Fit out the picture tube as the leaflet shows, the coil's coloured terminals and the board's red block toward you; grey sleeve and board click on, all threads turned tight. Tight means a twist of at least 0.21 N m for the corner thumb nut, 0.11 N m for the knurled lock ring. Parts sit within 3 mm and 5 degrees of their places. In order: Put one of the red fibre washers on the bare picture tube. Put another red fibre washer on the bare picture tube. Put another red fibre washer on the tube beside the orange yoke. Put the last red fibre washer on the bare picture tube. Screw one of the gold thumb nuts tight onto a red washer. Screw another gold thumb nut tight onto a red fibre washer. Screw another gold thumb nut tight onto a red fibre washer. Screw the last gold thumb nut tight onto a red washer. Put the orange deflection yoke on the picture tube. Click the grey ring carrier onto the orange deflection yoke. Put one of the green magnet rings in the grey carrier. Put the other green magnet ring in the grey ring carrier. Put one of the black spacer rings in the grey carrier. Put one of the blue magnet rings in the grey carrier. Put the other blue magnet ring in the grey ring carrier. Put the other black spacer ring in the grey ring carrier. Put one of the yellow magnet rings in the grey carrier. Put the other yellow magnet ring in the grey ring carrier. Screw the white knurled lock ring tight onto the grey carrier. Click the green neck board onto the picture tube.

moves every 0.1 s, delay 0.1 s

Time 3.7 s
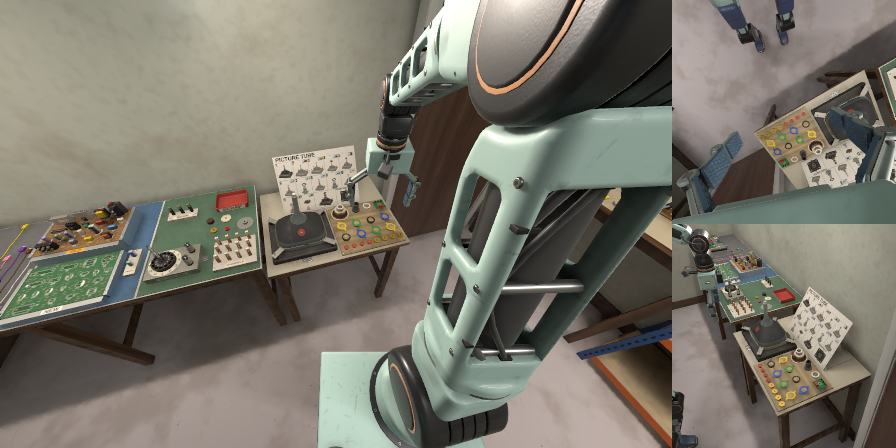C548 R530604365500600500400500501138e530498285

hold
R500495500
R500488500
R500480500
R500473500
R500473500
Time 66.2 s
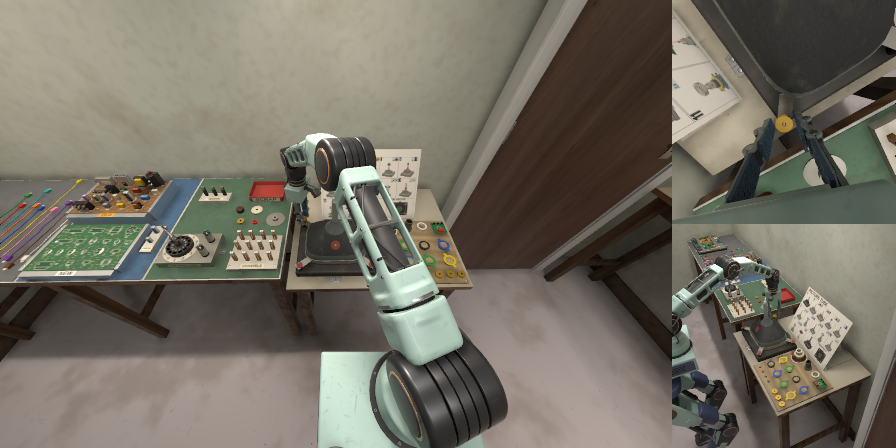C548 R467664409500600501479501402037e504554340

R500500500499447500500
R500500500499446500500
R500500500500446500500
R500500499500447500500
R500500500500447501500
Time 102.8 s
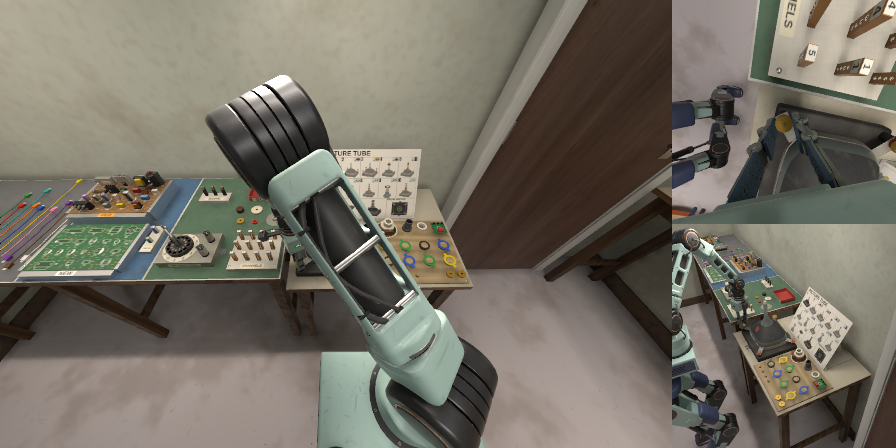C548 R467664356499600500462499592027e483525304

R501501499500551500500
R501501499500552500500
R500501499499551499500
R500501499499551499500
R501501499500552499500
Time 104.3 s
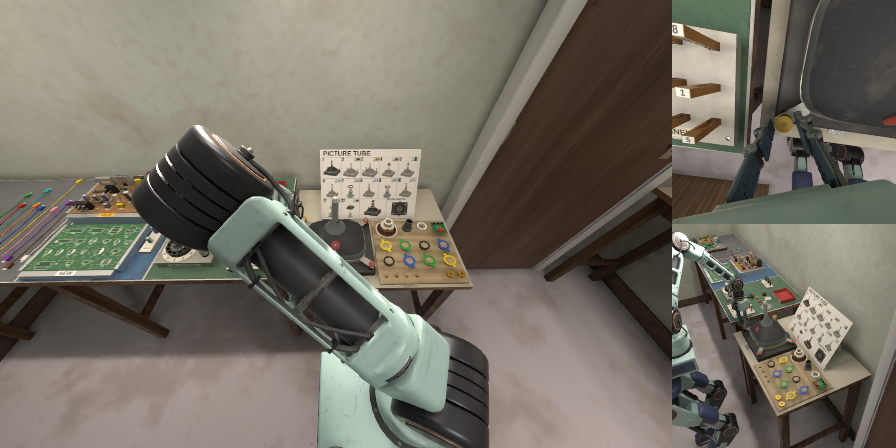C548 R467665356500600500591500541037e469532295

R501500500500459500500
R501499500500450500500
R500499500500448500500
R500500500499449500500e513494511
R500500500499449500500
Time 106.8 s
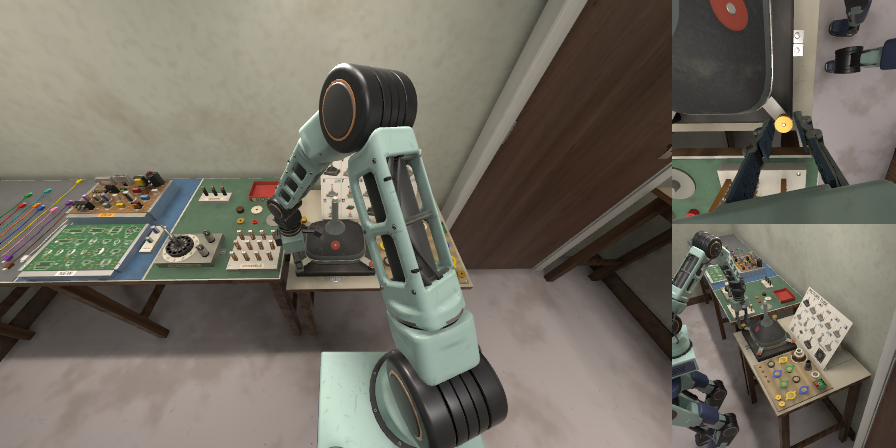C548 R467664356499600500535500406037e510525323

R500500500500449500500
R501501500500449500500
R500500500500449500500
R500500500500449500500
R500500500500448500500
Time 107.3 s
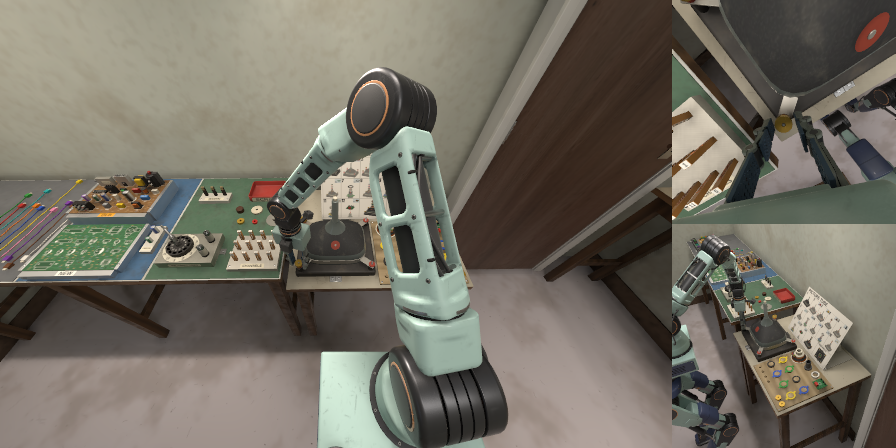C548 R467664356500600500597500477037e519528329

R500500500500452500500
R500500500500470500500
hold
hold
R500500500500500500500
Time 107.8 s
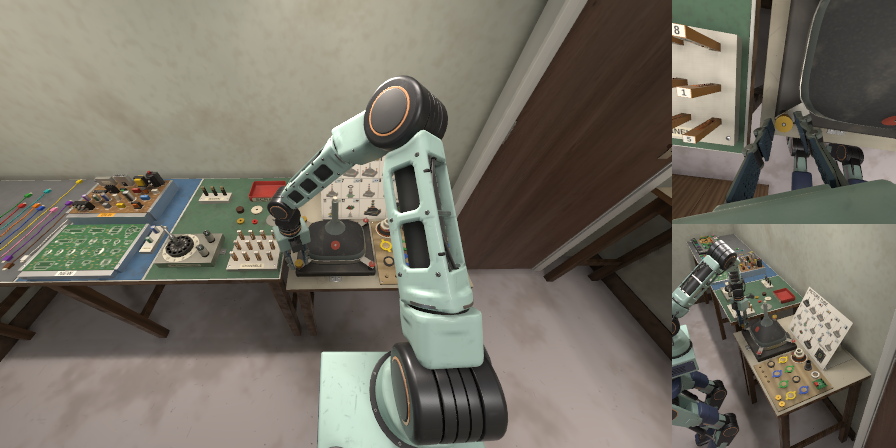C548 R467664356500600500591500542037e525532332

hold
hold
R500500500500500500486
hold
hold
hold
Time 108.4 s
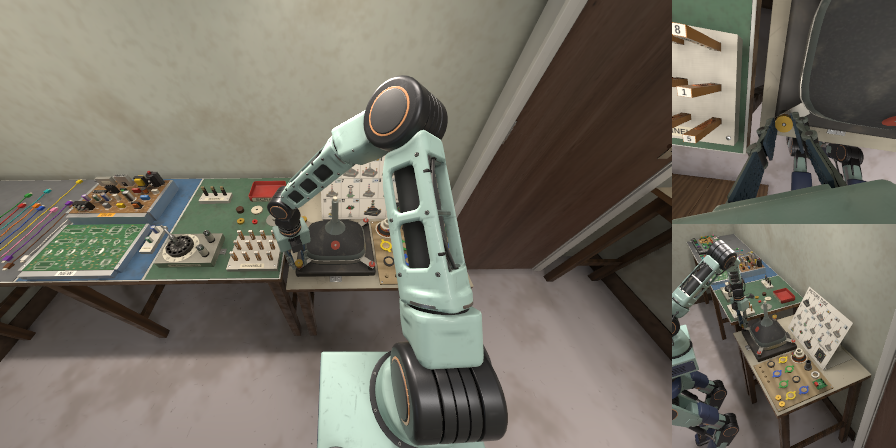C548 R467664356500600500591500542027e525532332

R500500500500504500500
R500500500500523500500
R500500500500543500500
R500500500500552500500
R500500500500553500500
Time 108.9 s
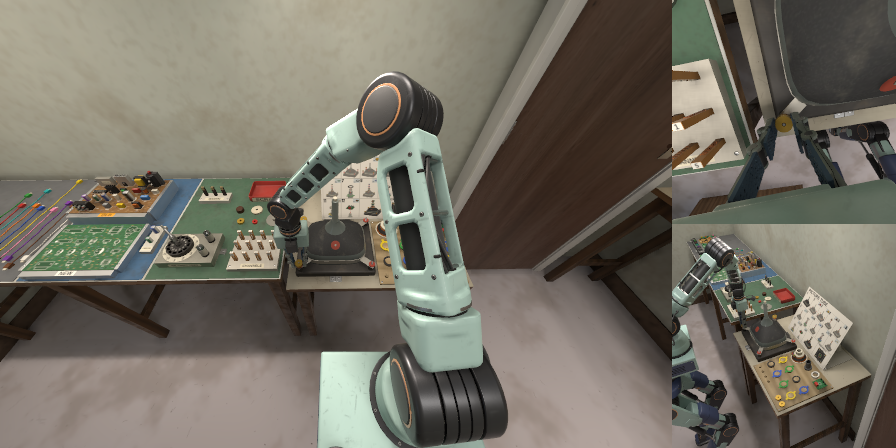C548 R467664356500600500600500499027e522530331

R500501500500553500500
R500501500500554500500
R500501500500554500500
R500501500500554500500
R500501500500553499500
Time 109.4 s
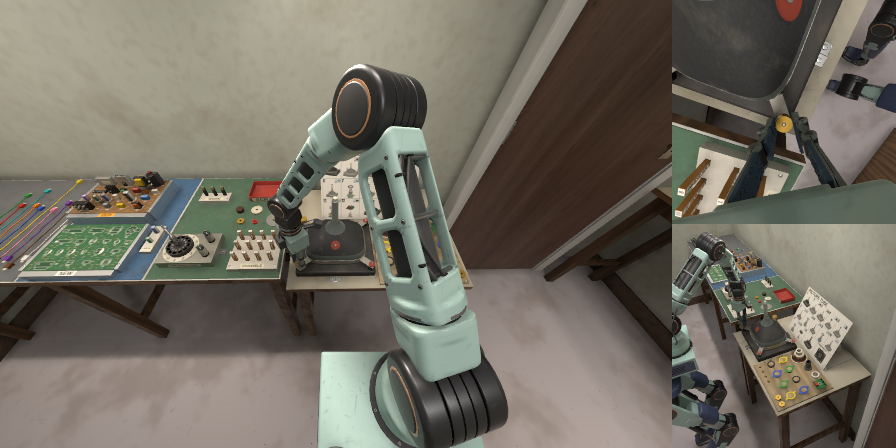C548 R467664356499600500551501414027e513526325

R500501500500554499500
R500501500500554499500
R500501500500554500500e480496487
R500501500500554500500
R500501499500553499500
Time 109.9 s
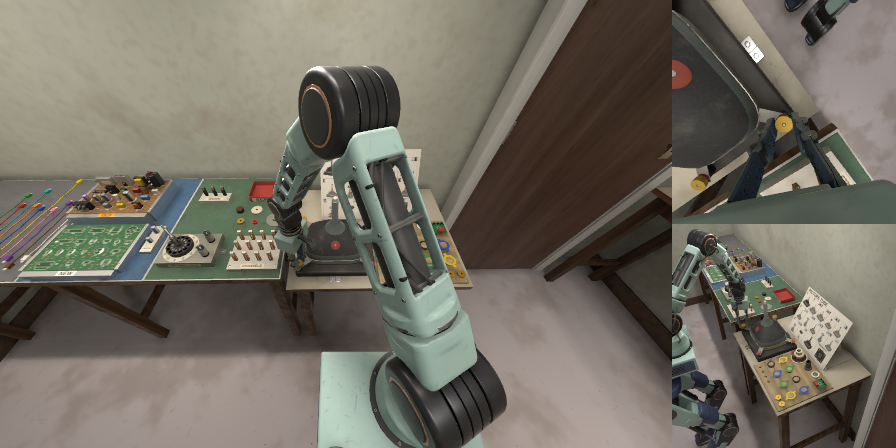C548 R467665356499600500453500412027e503523319

R500501499500553499500
R501501499500554500500
R501501499500553500500
R500501499500553499500
R500501499500554499500
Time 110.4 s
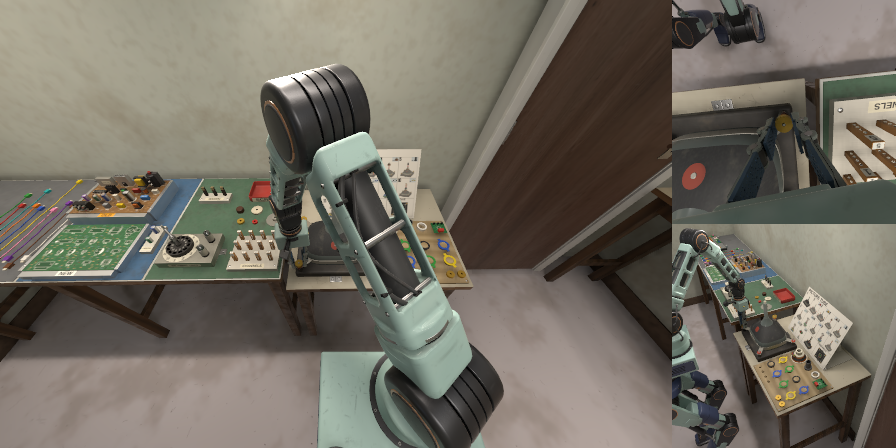C548 R467665356499600500400499494027e494523313

R500501499500554500500
R501501499500554500500
R501501499500553500500
R500501499500553500500
R500501499499553499500
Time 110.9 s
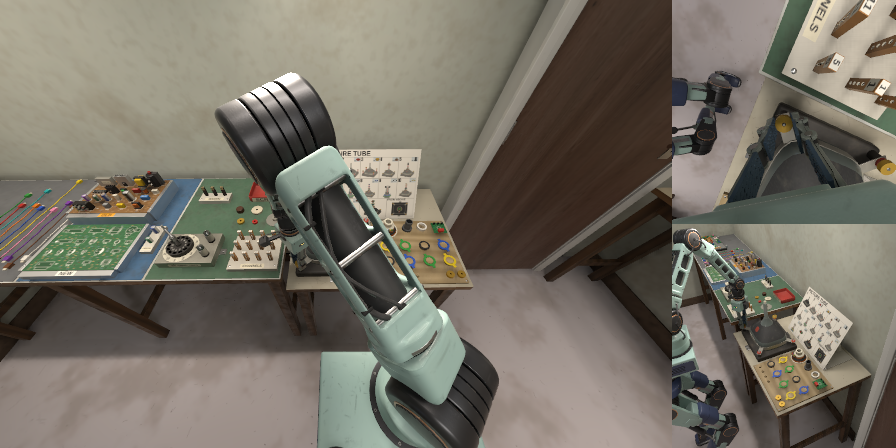C548 R467665356499600500443499582027e485524306

R500501499499554499500
R501501499500553499500
R501501499500553500500
R501501499500554500500
R500501499500554499500
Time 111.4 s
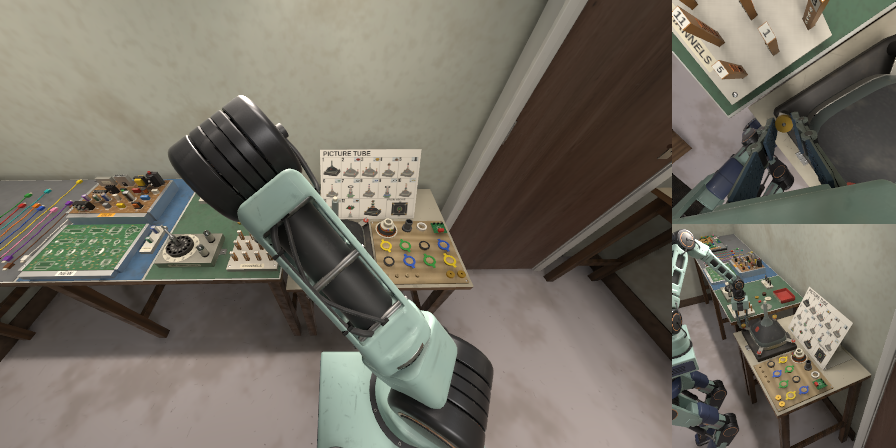C548 R467665356499600500540500592027e476527300

R500501499500553499500
R500501499500553499500
R500501499500550499500
R500501499499532499500
hold
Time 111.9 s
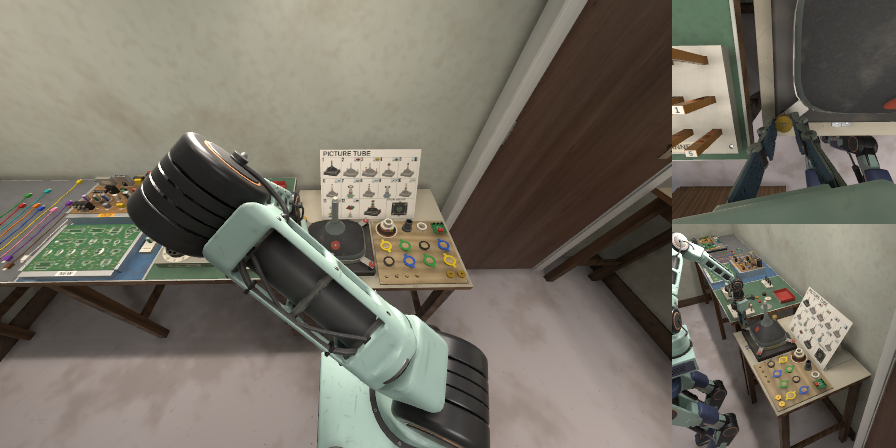C548 R467665356500600500598500520027e468533294

R500501499500501500500
hold
hold
R500501500500499500510
hold
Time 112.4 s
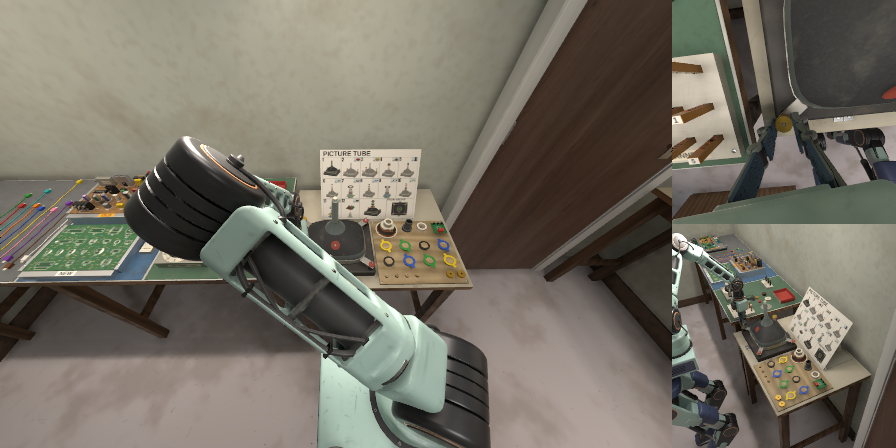C548 R467665356500600500599500516027e467533293

hold
R501500500
R501500500500497500500
R500500500500478500500
R500500500500458500500
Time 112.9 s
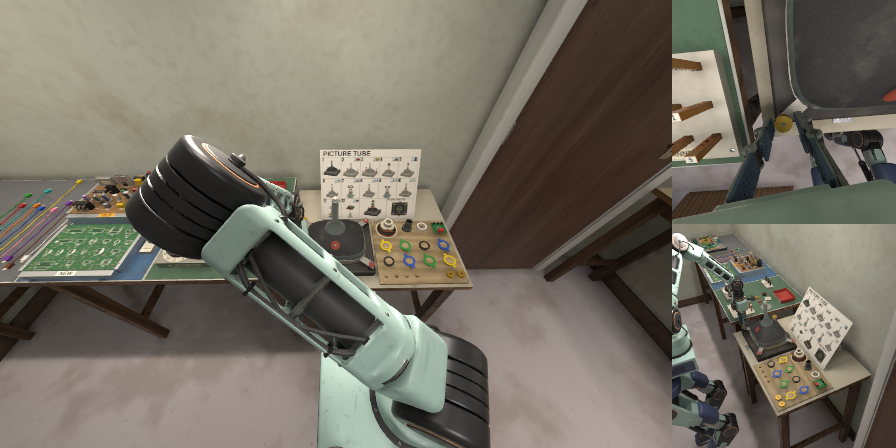C548 R467665356500600500597500523037e467533293

R500499501500449500500e512492509
R500499500500447500500
R500500500500447500500
R500500500500448500500
R500500500500448500500
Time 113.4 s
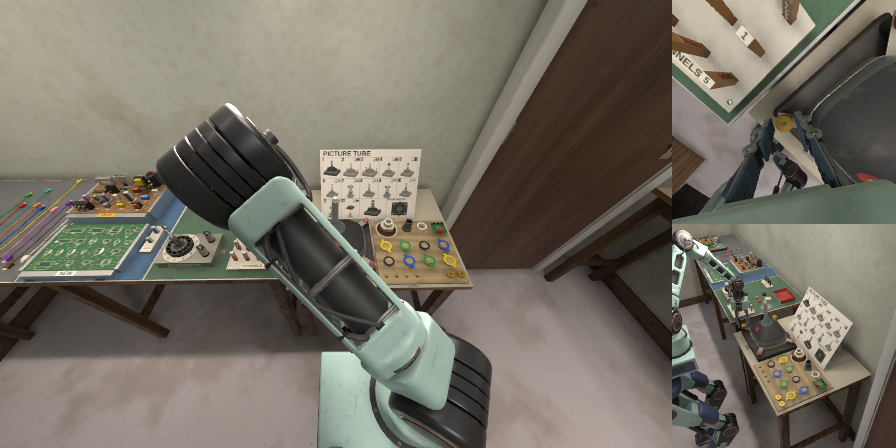C548 R467665356500600500536500593037e474529299

R500500500500448500500
R500500501500447500500
R500499500499447500500
R500500500499448500500
R500500500500448500500
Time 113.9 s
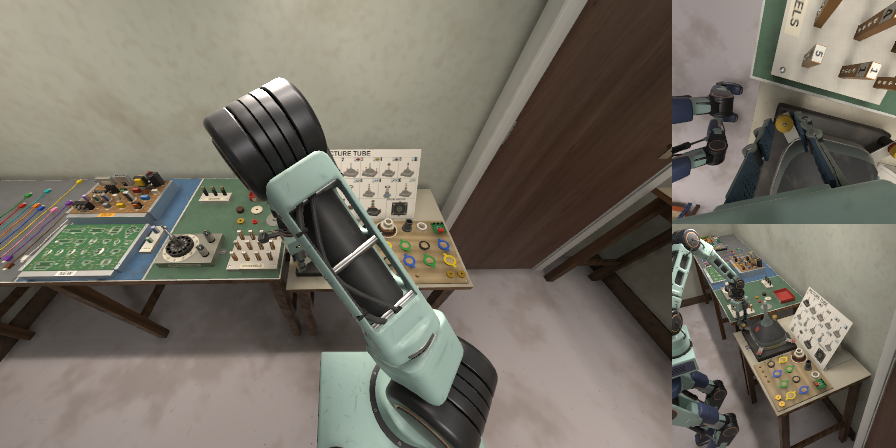C548 R467665356500600500441500581037e483525305

R500500500500447500500
R500500500500447500500
R500500500500448501500
R500500500499447500500
R500500500500448500500
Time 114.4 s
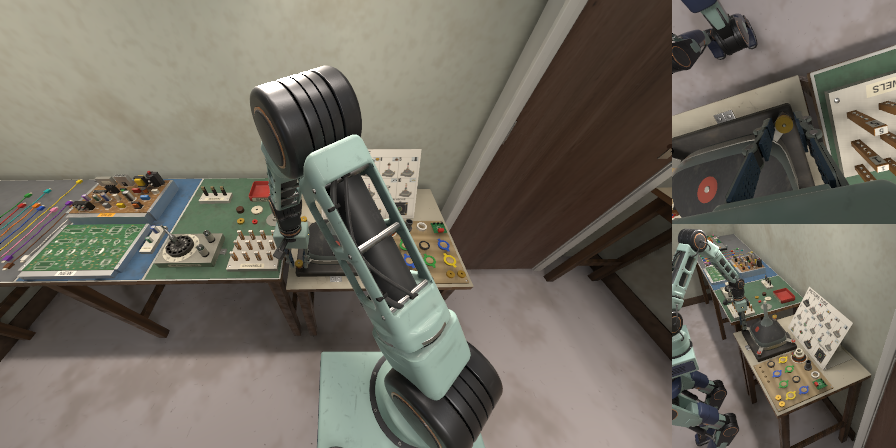C548 R467665356500600500400500493037e492523311

R500500500500448500500
R501500500500448500500
R500500500500448500500
R500500500499448500500
R500500500499448500500
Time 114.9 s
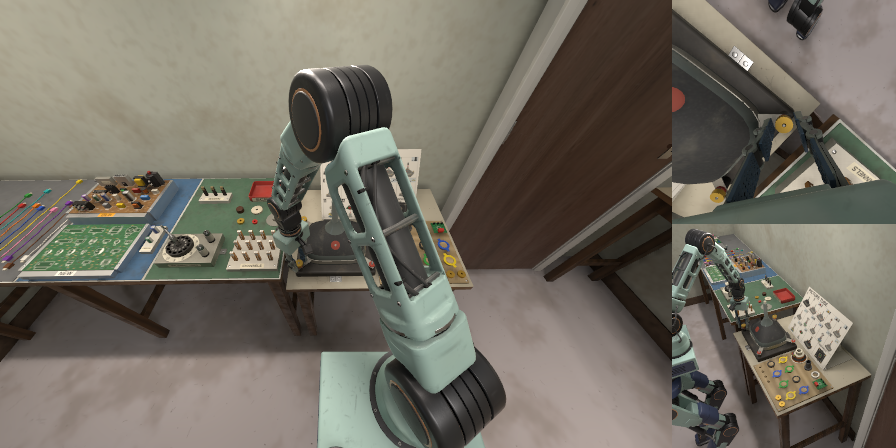C548 R467665356500600500452500412037e501523317

R500500500500448500500
R500500500500447500500
R500500500500447500500
R500500500500447500500
R500500499500448500500
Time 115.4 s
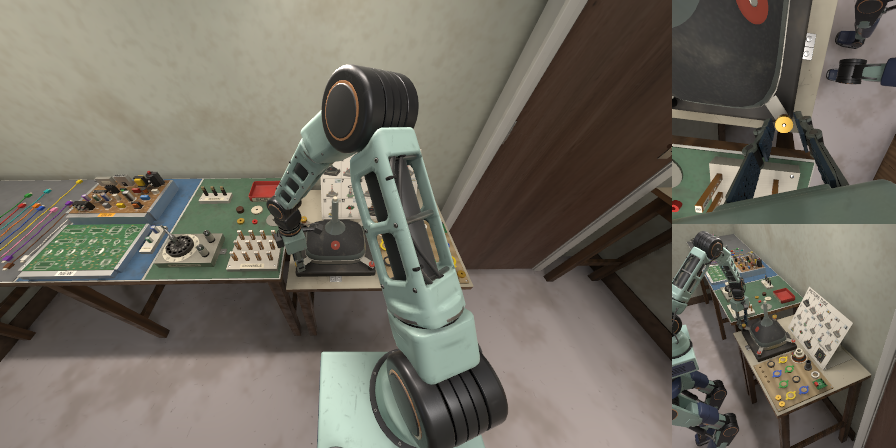C548 R467665356500600500548500412037e510525323

R500501500499448500500
R500501500499447500500
R500500501500452501500
R500500500500470501500
hold
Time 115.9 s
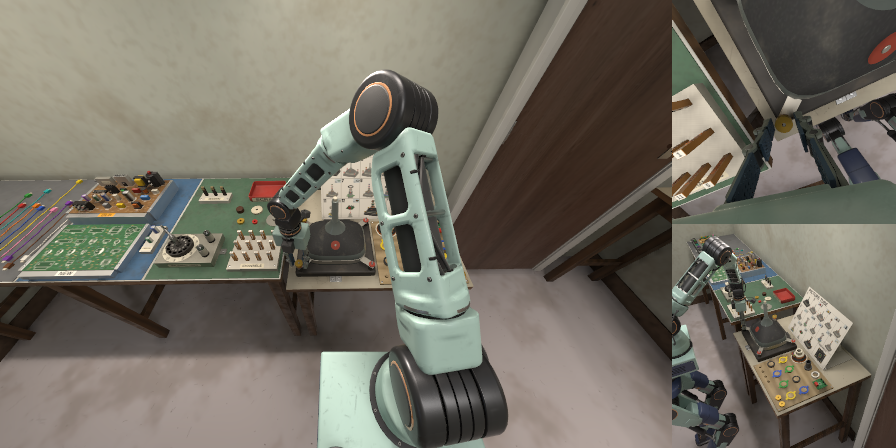C548 R467665356499600500599501487037e519529329

R500500499500499500500
hold
R500500500500500500480
hold
hold
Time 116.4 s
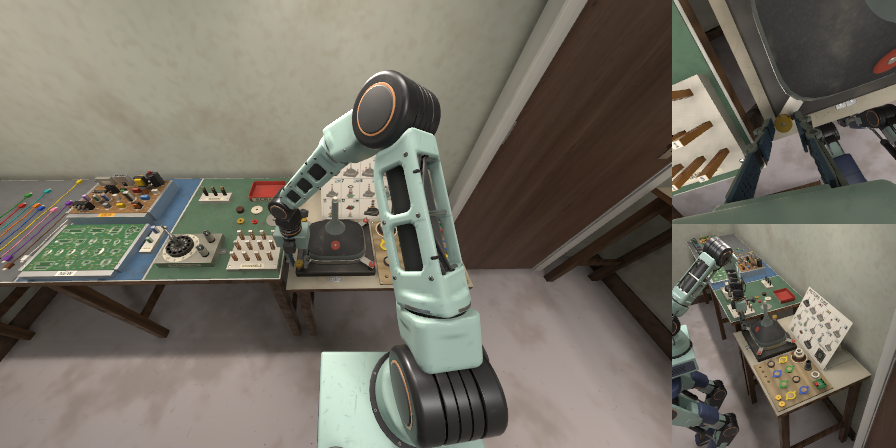C548 R467665356499600500600501491033e520529330

hold
hold
hold
R500500500500504500500
R500500500500523500500
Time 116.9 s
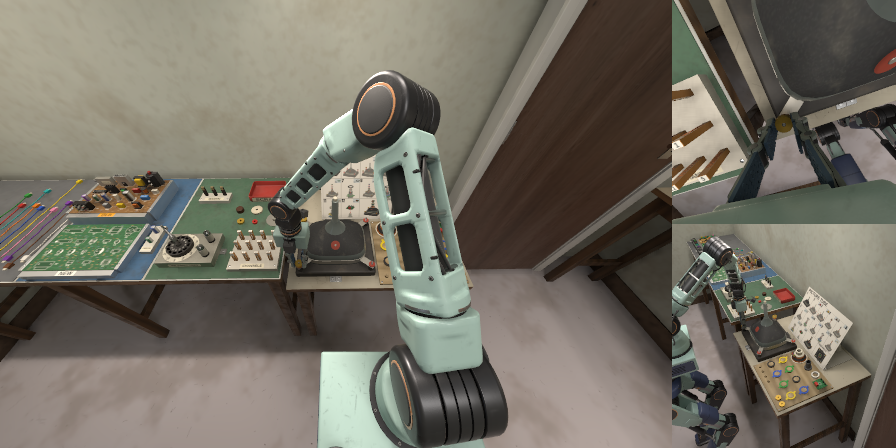C548 R467665356499600500600501490026e520529330

R500500500500543500500
R500500500500552500500
R500500500500554500500
R500500500500554499500
R500500500500554499500
